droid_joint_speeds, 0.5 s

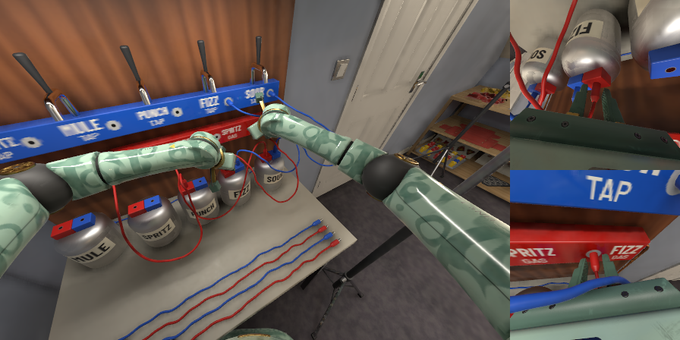R joints 80 9 -74 62 47 -59 -140, 734 -24 271, 81 20 -55, 44 -83 34, 27. L joints 81 30 -88 96 67 -78 86, 594 97 194, 59 -12 -80, 19 98 -1, 27. Torso joints 374. Base. Camera 136 -2 615, 72 -1 -69, -2 -100 0

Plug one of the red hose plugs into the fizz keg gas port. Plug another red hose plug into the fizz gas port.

[0.00, 0.00, 0.00, 0.00, 0.00, 0.00, 0.00, 0.75, 0.08, 0.08, 0.03, 0.20, 0.12, -0.15, 0.10, 0.75, 0.000, 0.000, 0.000, 0.000]
